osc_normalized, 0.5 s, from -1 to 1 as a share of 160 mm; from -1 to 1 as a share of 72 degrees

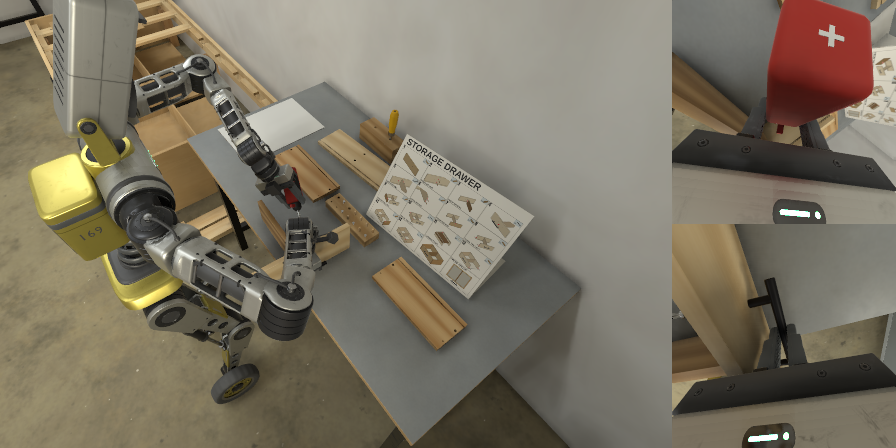R 328 -281 56, 2 0 -100, -4 -100 0, 11. L 413 -93 128, 33 -39 -86, 65 -56 51, 42. Base. Camera 91 -765 1001, 34 49 -80, 82 -58 0

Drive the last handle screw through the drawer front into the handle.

[0.000, 0.000, 0.000, 0.000, 0.000, 0.000, 1.00, -0.061, 0.037, -0.117, -0.078, 0.361, 0.218, 0.98, 0.000, 0.000, 0.000]
